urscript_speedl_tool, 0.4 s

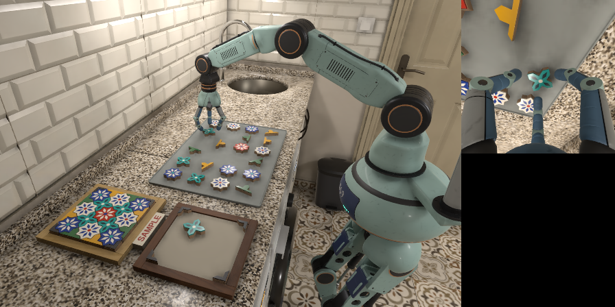R -71 548 1145, 2 100 0, -90 1 44, 62, tips 0 -39 146, 33 20 147, -34 19 146. Base. Camera 596, 1 51 86, 100 -3 0

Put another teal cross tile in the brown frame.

speedl(in_tool([-0.015, 0.005, 0.011, 0.00, 0.00, 0.00]), a=5)
rq_move(144)
set_thumb([0.000, 0.000, 0.000])
set_index([0.000, 0.000, 0.000])
set_middle([0.000, 0.000, 0.000])
set_base([0.000, 0.000, 0.000])
